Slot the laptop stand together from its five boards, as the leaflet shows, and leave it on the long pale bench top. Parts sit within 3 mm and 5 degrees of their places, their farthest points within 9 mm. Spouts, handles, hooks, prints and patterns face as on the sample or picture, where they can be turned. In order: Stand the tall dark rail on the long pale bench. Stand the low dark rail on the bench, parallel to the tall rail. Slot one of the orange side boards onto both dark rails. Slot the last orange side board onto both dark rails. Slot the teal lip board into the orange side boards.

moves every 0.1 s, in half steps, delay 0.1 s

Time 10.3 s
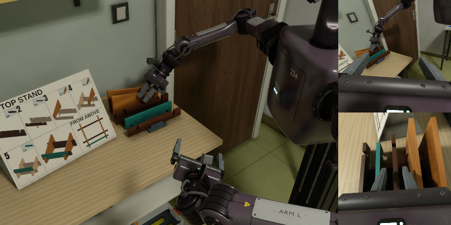C537 R469702552440568458443500582034e582626587 L521655422513511599594531484110e590622329

R499532497
R501532494
R503524495
R503512495
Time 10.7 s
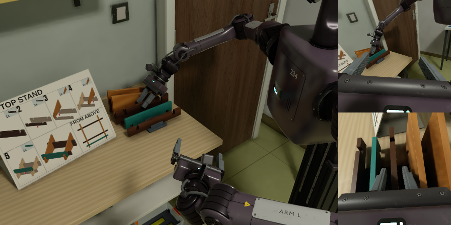C537 R468710551440568458443500582034e580631586 L521655422513511599594531484110e590622329

hold
hold
R504498500
R504498500500500500466
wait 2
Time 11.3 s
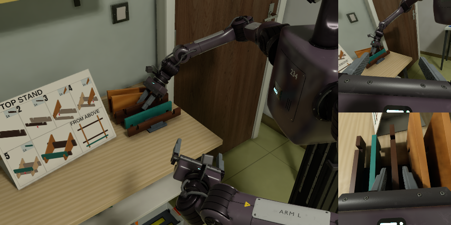C537 R468711551440568458443500582034e580633585 L521655422513511599594531484110e590622329

hold
hold
hold
hold
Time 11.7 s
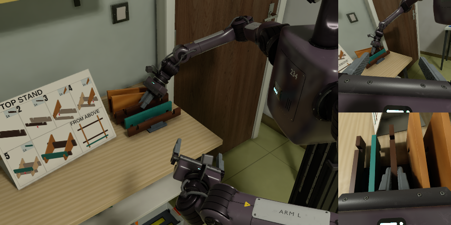C537 R468711551440568458443500582012e580633585 L521655422513511599594531484110e590622329

hold
R503482499
R503462499
R503442495501500498500
R504426487502498496500e494450508
R504410473501496494500e497460505
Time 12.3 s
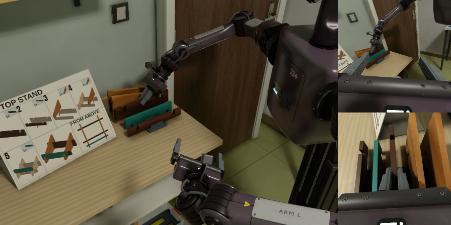C537 R468704551441569458443501582012e580627586 L521655422513511599594531484110e590622329

R505406458497498492500
R504414437492506498500
R501430420488516505500
R503460417488522512500
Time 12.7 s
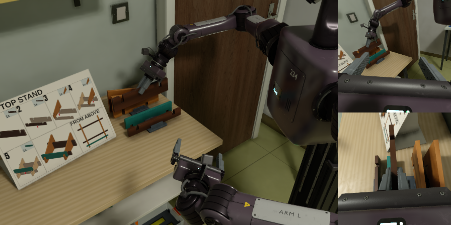C537 R468685542443570457444505582012e581624587 L521655422513511599594531484110e590622329

R502486419488528516500
R499508424489532517500
R499516430494534517500e489546486
R498522437498536513500e485584471
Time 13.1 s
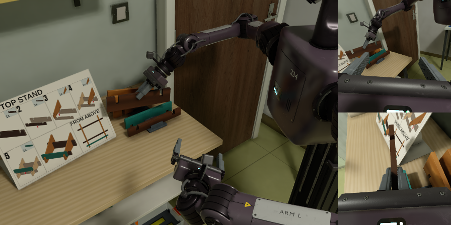C537 R467682524428560465461507592012e582632586 L521655422513511599594531484110e590622329

R497524438501536507500
R495524442503536504500
R495526446504536500500
R496526449504536495500
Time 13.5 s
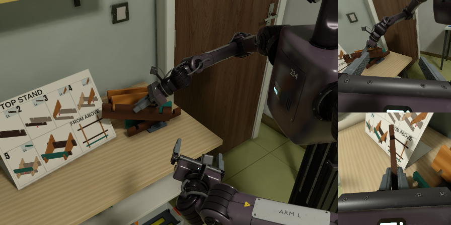C537 R465687510418555487488505599012e578652577 L521655422513511599594531484110e590622329

R494526453506536492500
R493524454505536489500
R493524454503536488500
R494524453502534487500
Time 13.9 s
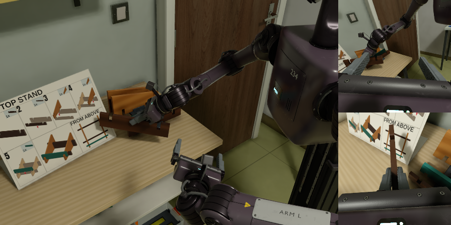C537 R464693499421560512515501599012e565664563 L521655422513511599594531484110e590622329

R493522450499534488500
R491522442498536490500
R488520438496534494500
R489516441497530496500
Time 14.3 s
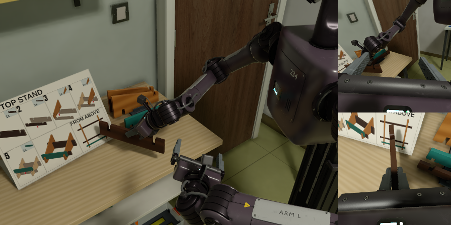C537 R461699487432566532541498591012e547664546 L521655422513511599594531484110e590622329

R492514452496524498500
R496508467496516500500
R498504481497510501500
R499500493
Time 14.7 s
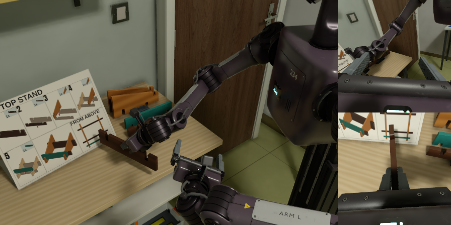C537 R459702476440568543558499582012e539664530 L521655421513511599594531484110e590622329

R499500497500502500500
hold
hold
hold
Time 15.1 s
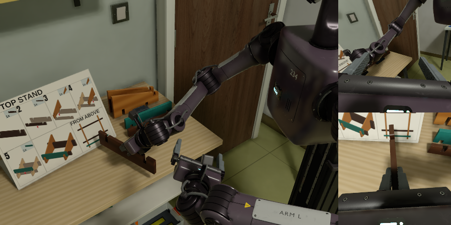C537 R458702475442568544560500580012e538664528 L521655422513511599594531484110e590622329

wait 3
R503498504
R502498505
hold
hold
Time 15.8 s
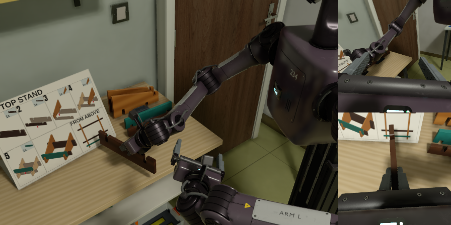C537 R458702475442568544560500580012e538664528 L521655422513511599594531484110e590622329

hold
R495508506
R488518512
R486526515
R484530514
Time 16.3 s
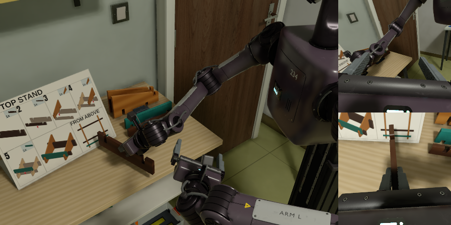C537 R456705477442568544560499580012e538664528 L521655422513511599594531484110e590622329

R490528511
R497524505
R501520503
R503516504
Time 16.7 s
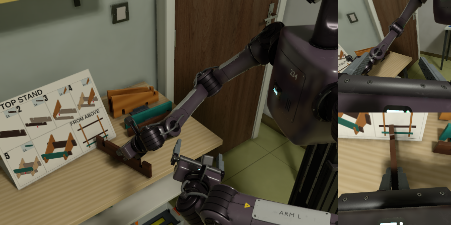C537 R454712478442568544560500580012e539665527 L521655422513511599594531484110e590622329

R502510501
R502504501
hold
hold
hold
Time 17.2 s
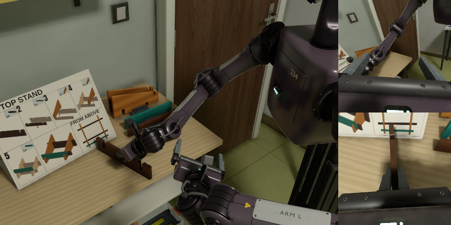C537 R454713478441568544560500580012e539666527 L521655422513511599594531484110e590622329

R501500503500500500524
hold
hold
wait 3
R504498502
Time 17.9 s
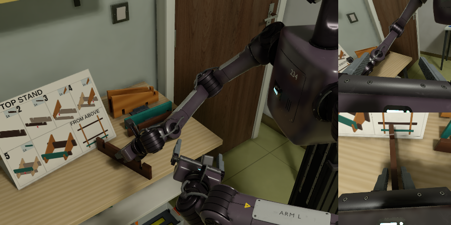C537 R454714478441568544560500580035e539666527 L521655422513511599594531484110e590622329

hold
R501496503
R501482503
R502464501497500501500
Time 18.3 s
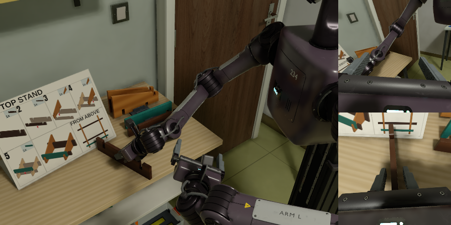C537 R454714478441568544560500580036e539666527 L521655422513511599594531484110e590622329

R503446504496494500500
R507436508496488500500
R516442517494478499500
R527452527494468499509
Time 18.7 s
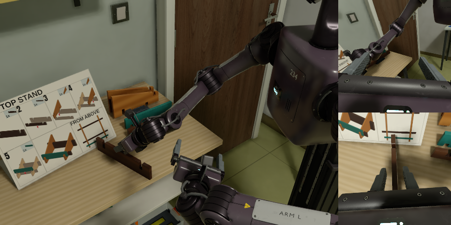C537 R455703479440569540556502583036e540665531 L521655421513511599594531484110e590622329

R539466544494464499500
R550480558496464500500
R558506568497468501500
R560526576498474499500e633540538
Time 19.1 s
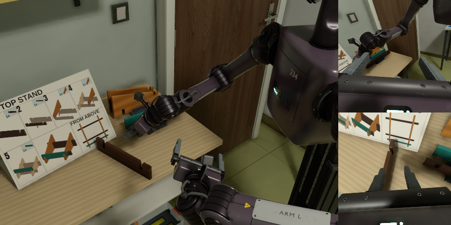C537 R463695487432571519533505594045e556672546 L521655422513511599594531484110e590622329

R562532577499478497500e638536519
R563532576499482497500e637524507
R556526568500486500500e616512499
R549518555499488502500e593506492
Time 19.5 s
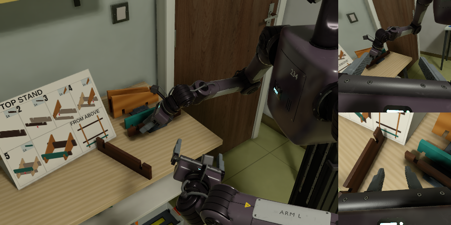C537 R476701503431572506515506599045e587679552 L521655422513511599594531484110e590622329

R535510537500492500500e562502492
R520506523502496501500e534498494
R509504513e515498496
R507502508500498500500e505500498
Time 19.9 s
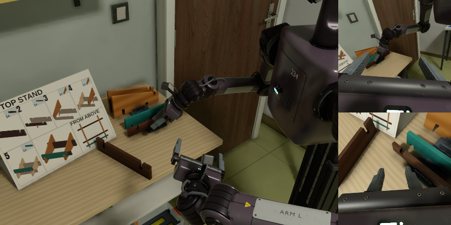C537 R484704512430571501508506599045e603679550 L521655422513511599594531484110e590622329

Re500502500
hold
hold
hold
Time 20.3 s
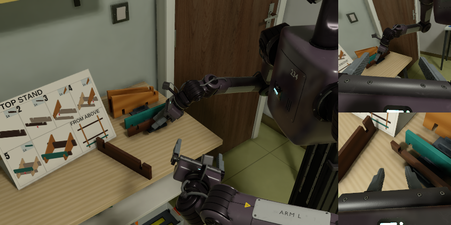C537 R485705513430571500507506600045e604679550 L521655422513511599594531484110e590622329

hold
hold
R500500500
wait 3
R502498505500496500490
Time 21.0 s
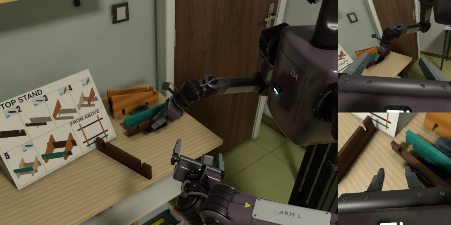C537 R484705512430571500507506600045e604679550 L521655422513511599594531484110e590622329

R501498512502490501500
R502500519501482503500
R501502525501476503500
R501502530501470503500e498504490
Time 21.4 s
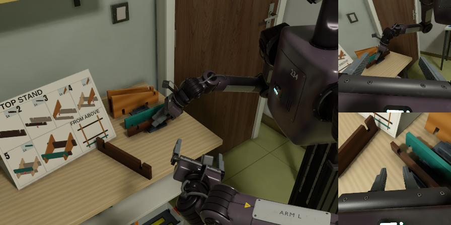C537 R484705515429571494497506600035e606680548 L521655422513511599594531484110e590622329

R502500532503466504500e492496507
R503502535503466504500e485488526
R503502535502464501500e481484538
R503500535502466501500
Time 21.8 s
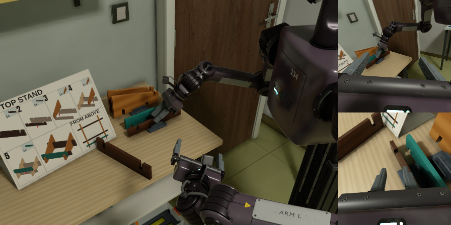C537 R484705523431569477472503596035e605680549 L521655422513511599594531484110e590622329

R502500532503468504500
R502506528503470504500
R501514525501474503500
R497524519501480503500
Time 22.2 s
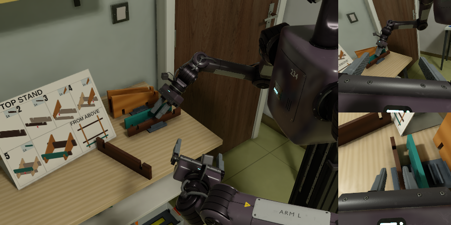C537 R485706529437568463450501586035e601675557 L521655422513511599594531484110e590622329

R495534511502484501500
R495536502
R495530497
R498522495500500500500e495510488
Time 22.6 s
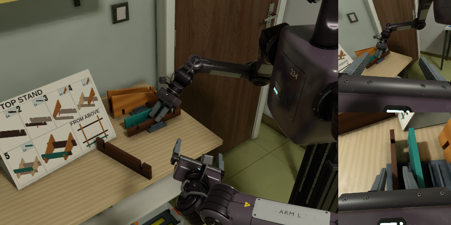C537 R483714531441568457442500581035e598673560 L521655422513511599594531484110e590622329

R499512497
hold
hold
R503498499500500500465
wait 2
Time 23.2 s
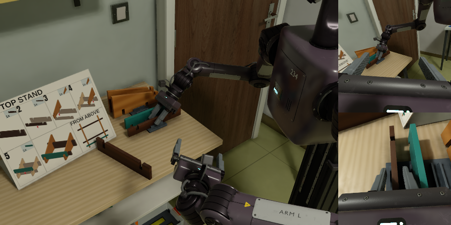C537 R483716531441568457442500581035e598675558 L521655422513511599594531484110e590622329

hold
hold
hold
hold
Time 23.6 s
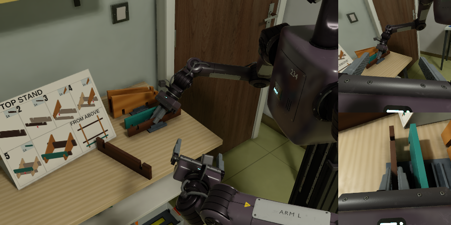C537 R483716530441568457441500581012e598675558 L521655422513511599594531484110e590622329

hold
R500484500
R501466498
R502448496500506500500
R502436492500512500500
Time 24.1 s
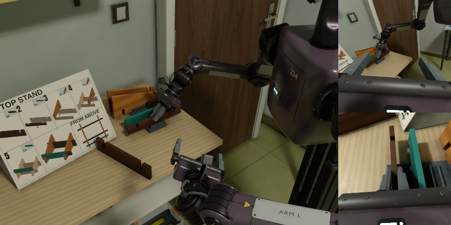C537 R483712530441568458442500581012e597674559 L521655422513511599594531484110e590622329

R502436483500522500500e500506491
R501442476501532498500e500514482
R500454469499536497500
R500468464496536498500
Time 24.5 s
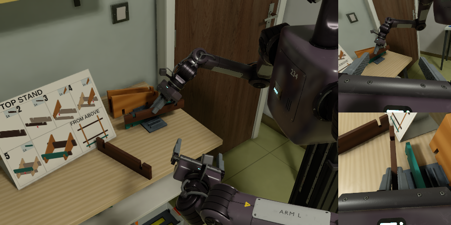C537 R482699526434569470459501591012e598675558 L521655422513511599594531484110e590622329

R499478462496536498500
R500484460498536499500
R500486460498534499500
R502486461498534499500
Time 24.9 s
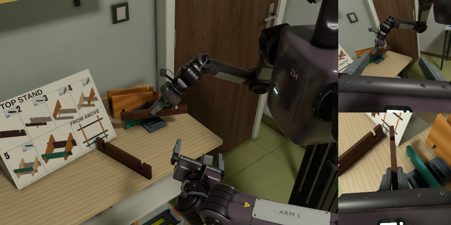C537 R482694517430570488486503599012e597679553 L521655422513511599594531484110e590622329

R501488462501536498500
R500486464501536498500
R502492465502536496500
R502498468504534497500
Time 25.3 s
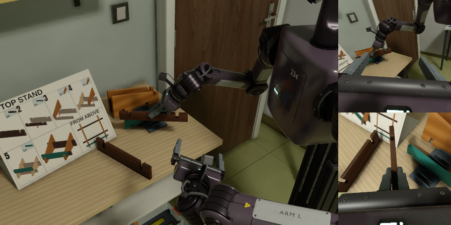C537 R481692509430571507513503599012e591680551 L521655422513511599594531484110e590622329

R502508470503534499500
R503518470502536501500
R503530470502534501500
R505538471504532502500
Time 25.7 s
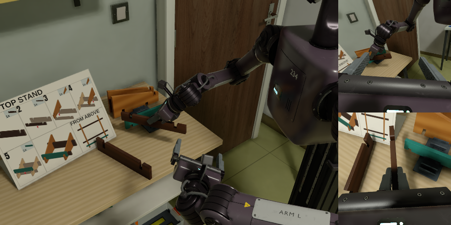C537 R481694502435571528540501592012e572671558 L521655422513511599594531484110e590622329

R505538476503528504500
R505532480501522503500
R504524487499514502500
R504514493499508502500
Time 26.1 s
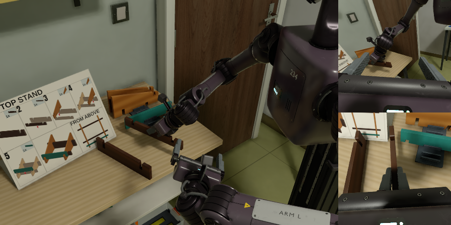C537 R482702497440569542557500582012e559668554 L521655422513511599594531484110e590622329

R504506497500504500500
R503504499500502500500
R500500500500502500500
hold
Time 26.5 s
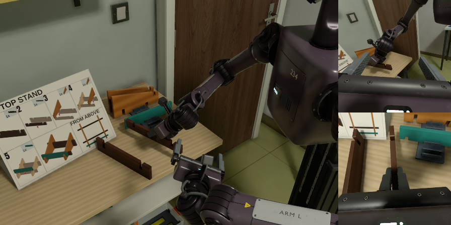C537 R482704496441568544560500580012e557668552 L521655422513511599594531484110e590622329

hold
hold
R495508506
R487516514
R478524523
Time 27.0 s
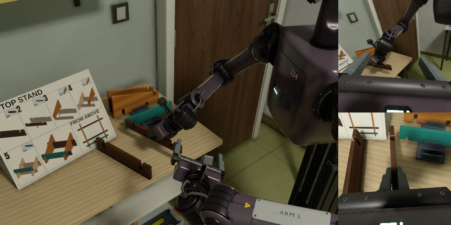C537 R481705497442568544560500580012e556668552 L521655422513511599594531484110e590622329

R474530525
R474534525500498500500
R479532521
R488528512
